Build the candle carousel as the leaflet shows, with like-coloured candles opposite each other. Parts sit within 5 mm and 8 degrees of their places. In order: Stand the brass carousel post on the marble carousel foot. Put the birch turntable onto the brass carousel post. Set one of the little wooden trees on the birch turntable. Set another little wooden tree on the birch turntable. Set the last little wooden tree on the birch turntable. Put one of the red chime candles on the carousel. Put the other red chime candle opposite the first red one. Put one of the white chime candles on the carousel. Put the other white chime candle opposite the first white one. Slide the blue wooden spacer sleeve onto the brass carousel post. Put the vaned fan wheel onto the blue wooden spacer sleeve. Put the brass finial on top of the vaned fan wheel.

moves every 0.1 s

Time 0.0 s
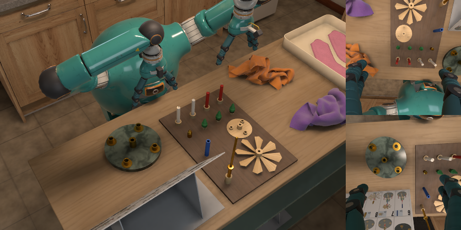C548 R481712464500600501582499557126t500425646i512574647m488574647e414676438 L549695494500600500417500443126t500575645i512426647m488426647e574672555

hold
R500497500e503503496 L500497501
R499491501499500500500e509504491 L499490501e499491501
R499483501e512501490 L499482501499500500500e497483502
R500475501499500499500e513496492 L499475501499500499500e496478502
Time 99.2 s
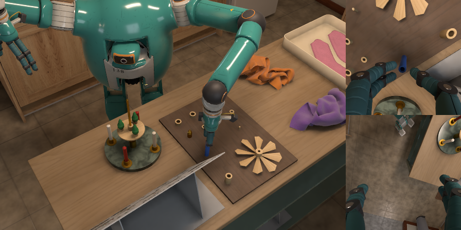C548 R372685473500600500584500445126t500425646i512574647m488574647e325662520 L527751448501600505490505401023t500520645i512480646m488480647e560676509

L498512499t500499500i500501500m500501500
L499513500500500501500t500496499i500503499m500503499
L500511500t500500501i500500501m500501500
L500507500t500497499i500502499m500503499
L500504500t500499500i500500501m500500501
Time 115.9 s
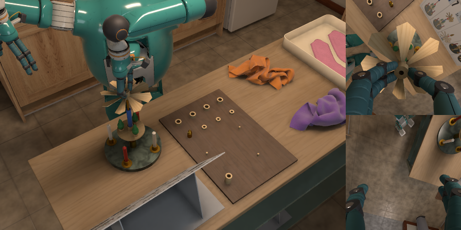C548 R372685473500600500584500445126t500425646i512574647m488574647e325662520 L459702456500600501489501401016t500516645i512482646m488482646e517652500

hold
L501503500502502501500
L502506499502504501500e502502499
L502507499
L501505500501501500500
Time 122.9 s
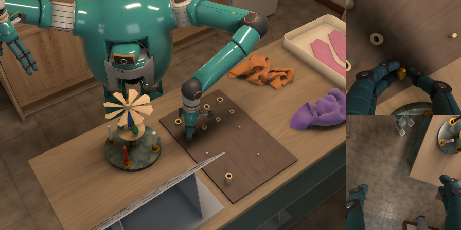C548 R372686473500600500584500445126t500425646i512574647m488574647e325663519 L512770469500600501491501400010t500513645i512486647m488487647e563679511

Lt500491496i500508497m500509496
Lt500490496i500509497m500509496
L500499500t500490496m500509497
L500492500i500509497
L500483500
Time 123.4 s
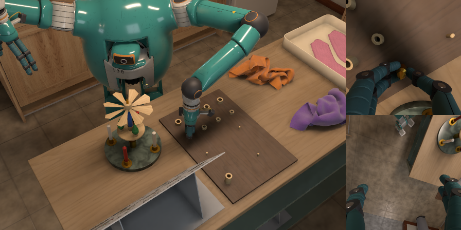C548 R372686473500600500584500445126t500425646i512574647m488574647e325663519 L512768469500600501491501400007t500512645i512487647m488489647e563679511

L499471499
L497461499e499480508
L493454498
L489451496
L484450494
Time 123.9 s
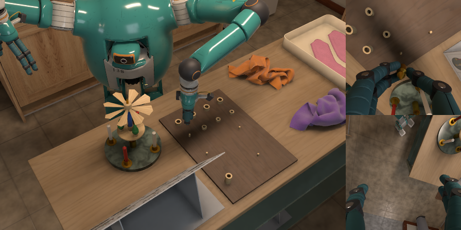C548 R372686473500600500584500445126t500425646i512574647m488574647e325663520 L508746467500600501491501400007t500512645i512487647m488489647e562670515

L479451493501501500500
L475453491
L471456490e475479490
L468459490
L466461490
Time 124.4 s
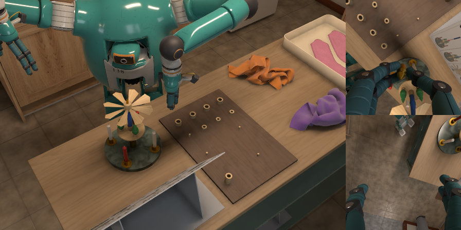C548 R372686473500600500584500445126t500425646i512574647m488574647e325663520 L493721462500600502490502400007t500512645i512487647m488489647e551659511

L463463489
L460466489
L457470489
L456475490
L455483492
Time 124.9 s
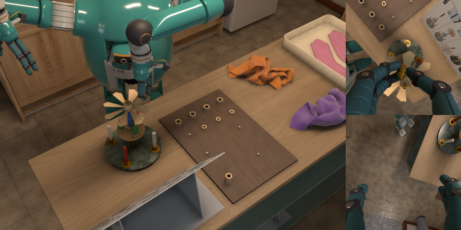C548 R372685473500600500584500445126t500425646i512574647m488574647e325663520 L471705456500600502490502400007t500512645i512487647m488489647e530653503

L459492495
L469499498
L481503500500500500500
L491503500
Le496498500
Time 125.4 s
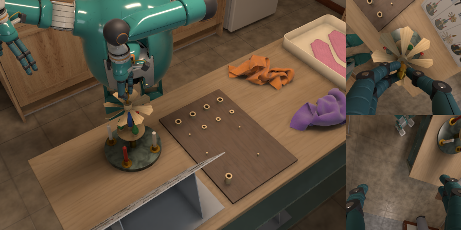C548 R372686473500600500584500445126t500425646i512574647m488574647e325663520 L459705456500600502490502401007t500512645i512487647m488489647e517653499

hold
hold
L500502501501500500500
L500504501502500500500
L500506500
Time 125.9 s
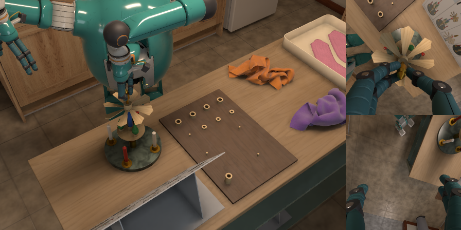C548 R372685473500600500584500445126t500425646i512574647m488574647e325663519 L459706456500600504490504401007t500512645i512487647m488489647e517653499

L500506500
L500506500
L501505500
L501508500
L500510500
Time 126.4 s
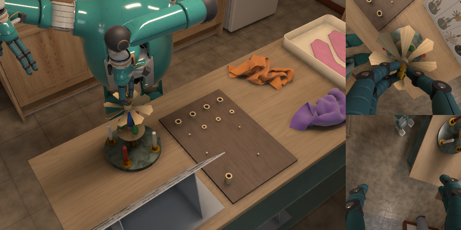C548 R372685473500600500584500445126t500425646i512574647m488574647e325663519 L459710456500600504490504401007t500512645i512487647m488489647e518654499

L500509500
L500506500
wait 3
Lt500495498i500504498m500504498
Lt500501500i500501500m500501500
Lt500502500i500498500m500498500
Lt500503500i500497500m500497500
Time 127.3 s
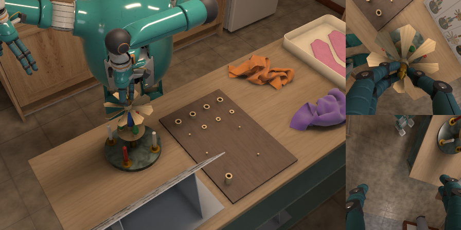C548 R372686473500600500584500445126t500425646i512574647m488574647e325663519 L459712456500600504490504401011t500514645i512485647m488488647e518655498

Lt500503500i500496500m500496500
Lt500508500i500492500m500490500
Lt500513500i500488500m500485500
Lm500488500
hold
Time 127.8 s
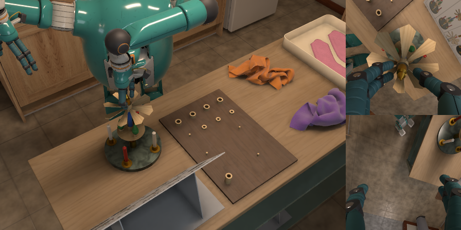C548 R372685473500600500584500445126t500425646i512574647m488574647e325663519 L459712456501600504490504401036t500527645i512474647m488474647e518655498

Lt500503500
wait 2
L500496500
L500489500
L502483501
L505481504
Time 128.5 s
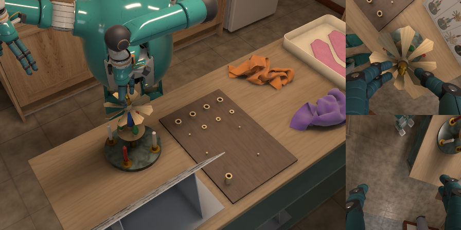C548 R372685473500600500584500445126t500425646i512574647m488574647e325663519 L459708456501600504490504401040t500529645i512472647m488472647e518654499

L514479510
L525478519
L534478525
L537479527e538487525
L537480527
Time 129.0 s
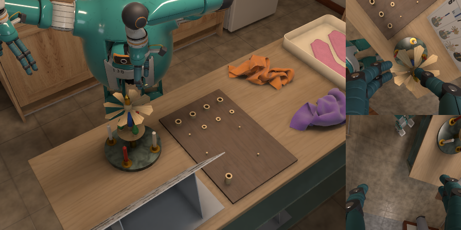C548 R372685473501600500584500445126t500425646i512574647m488574647e325663519 L473696466500600504490504401040t500529645i512472647m488472647e532648508

L533483525
L526489519
L517493512
L509496506
hold
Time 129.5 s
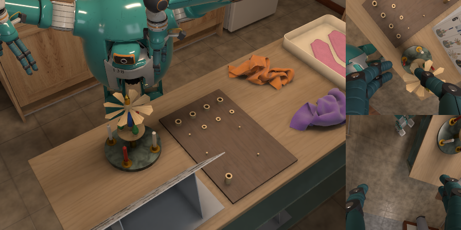C548 R372686473500600500584500445126t500425646i512574647m488574647e325663519 L485691475500600504490504401040t500529645i512472647m488472647e544646516

hold
hold
hold
L500500500500501500500
hold
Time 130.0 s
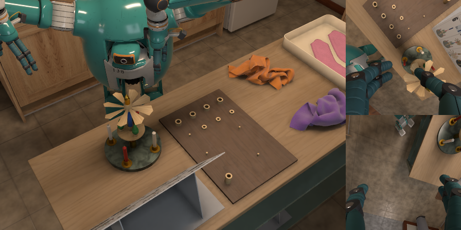C548 R372685473500600500584500445126t500425646i512574647m488574647e325663519 L485691475500600504489504401040t500529645i512472647m488472647e544646516

L500500500500500500500
hold
hold
hold
hold
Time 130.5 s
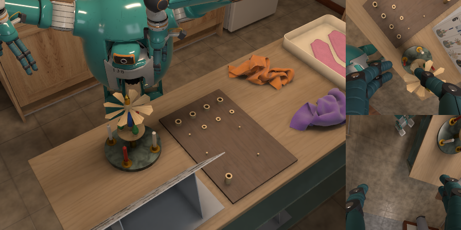C548 R372685473500600500584500445126t500425646i512574647m488574647e325663519 L485691475500600504490504401040t500529645i512472647m488472647e544646516

hold
hold
hold
hold
hold
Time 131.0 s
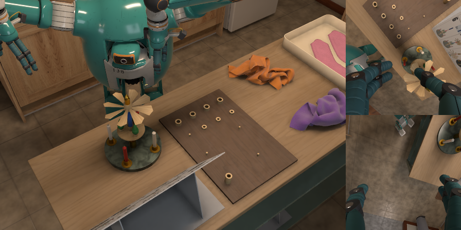C548 R372685473500600500584500445126t500425646i512574647m488574647e325663519 L485691475500600504490504401040t500529645i512472647m488472647e544646516

done
